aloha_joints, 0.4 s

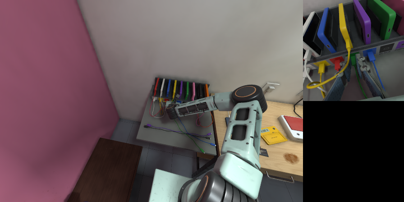R joints 24 84 49 110 -162 63 121, 642 143 47, 80 3 -60, 4 -100 1, 15. Torso joints 414. Base. Camera -7 154 787, 63 16 -76, 24 -97 0
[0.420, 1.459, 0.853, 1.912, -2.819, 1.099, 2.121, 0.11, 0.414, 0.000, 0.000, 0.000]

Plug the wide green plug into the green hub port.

[0.405, 1.444, 0.835, 1.901, -2.831, 1.094, 2.152, 0.06, 0.413, 0.000, 0.000, 0.000]
